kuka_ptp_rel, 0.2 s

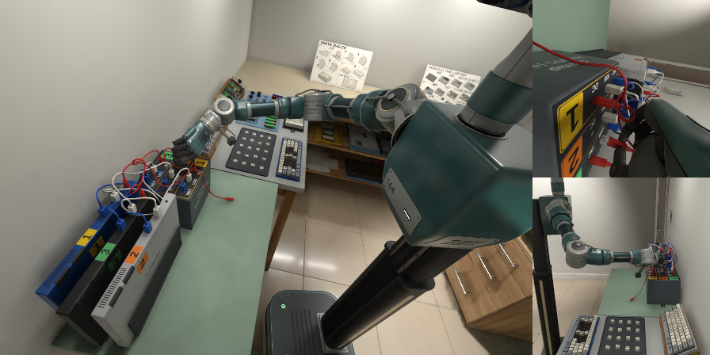R joints 31 59 -38 82 126 -40 -139, 629 -282 192, 84 13 -52, -12 99 6, 1, tips 17 34 106, 19 55 109, 7 45 62, -10 43 56, -22 42 50. Torso joints 794. Base. Camera 440 329 716, -14 -72 -68, -99 4 16

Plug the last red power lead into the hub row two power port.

PTP_REL {A1 -0.42, A2 -0.95, A3 0.16, A4 -0.85, A5 -0.18, A6 0.00, A7 -0.87}
GRIP(0.0)
